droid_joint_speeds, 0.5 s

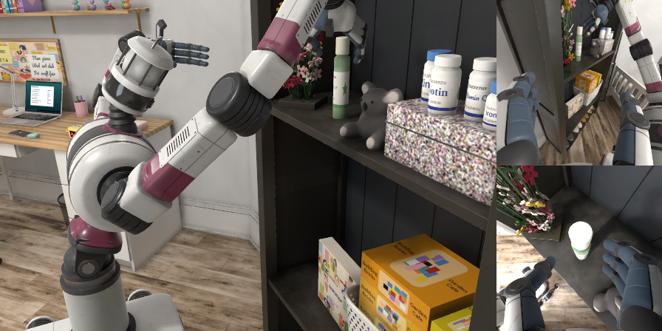R joints 158 28 97 39 115 104 -111, 670 -245 1359, 43 45 -78, 74 -67 1, 75, tips 0 -47 145, 23 45 147, 0 46 147, -23 46 147. L joints 169 81 99 130 -52 -50 106, 416 171 1310, 56 -81 -18, -82 -57 0, 126, tips 0 76 145, 23 -74 147, 0 -74 147, -23 -74 147. Torso joints 93. Camera 78 -1156 1507, 34 86 -37, 92 -38 -4

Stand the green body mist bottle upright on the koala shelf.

[0.14, 0.27, 0.07, 0.50, 0.10, 0.08, 0.33, 0.40, 0.000, 0.000, 0.000, 0.000, 0.000, 0.000, 0.000, 0.000, 0.000, 0.000, 0.000, 0.000, 0.00, 0.00, 0.00, 0.00, 0.00, 0.00, 0.00, 0.00, 0.000, 0.000, 0.000, 0.000, 0.000, 0.000, 0.000, 0.000, 0.000, 0.000, 0.000, 0.000, 0.000]
